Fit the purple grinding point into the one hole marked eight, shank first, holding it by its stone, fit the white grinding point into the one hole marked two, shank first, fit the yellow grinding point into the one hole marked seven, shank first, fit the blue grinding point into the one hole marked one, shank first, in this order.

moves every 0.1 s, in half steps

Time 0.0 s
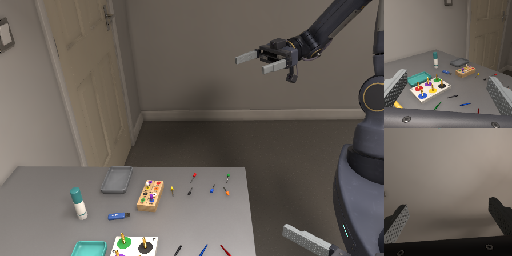C532 R539587467413507451548493413110e624519465 L525608332429507570570512570110e583528289

R502498499 L502498499
R494504494507494503500
R483512485518488505500
R473520477524482508500 L501500502
R469522475527478508494
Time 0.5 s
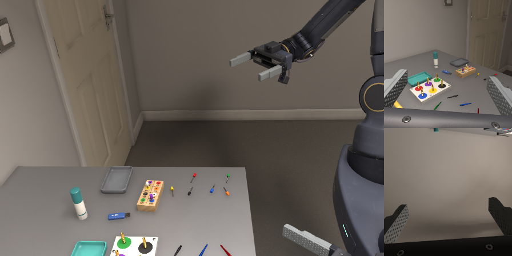C532 R534590463418510444557506418105e621521468 L525608332429507570570512571110e583528289

R467524472530478509500
R464526471530478509492
R465528468532478508500
R464528471530478509493
R463526469530478509500
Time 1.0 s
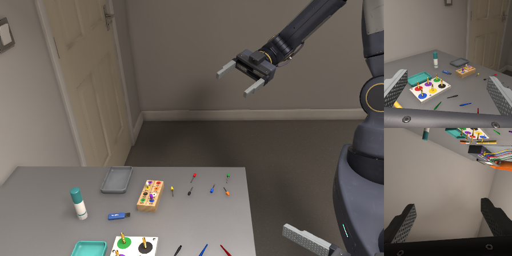C532 R524597455430521432571532437089e613525474 L525608332429507570570512571110e583528289

R462528468530478509492
R462528468530478509500
R462530468530478509493
R462528468530478509500
R462528468529478507492
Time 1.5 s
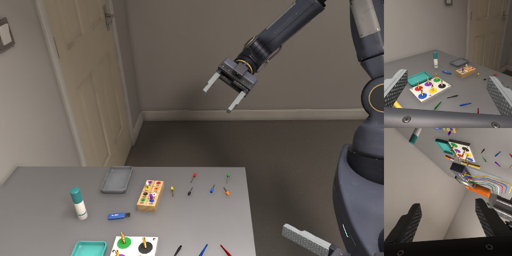C532 R514605447441534427577550461074e603529478 L525608332429507570570512571110e583528289

R459530467532478508500
R460530469530480509493
R462530468530480509500
R462532468530478509492
R462532468530478509500
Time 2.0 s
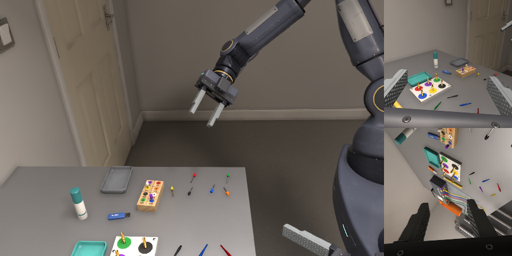C532 R502614438454552428577564497051e591533477 L525608332429507570570512571110e583528289

R461530466530478509493
R462530468530478509500
R463530469530478509492
R464530471530480509500
R463530469530478509493
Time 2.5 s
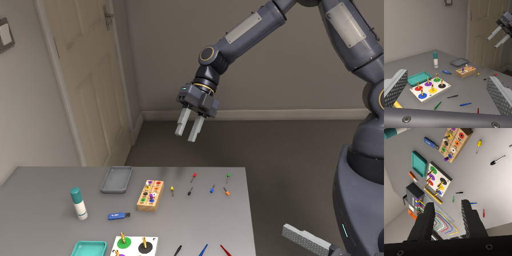C532 R491623429463568436569566530030e578537471 L525608332429507570570512571110e583528289

R464532471530478509500
R465530473530478509492
R468528473530478509500
R468530473532478508495
R469530475530480509500
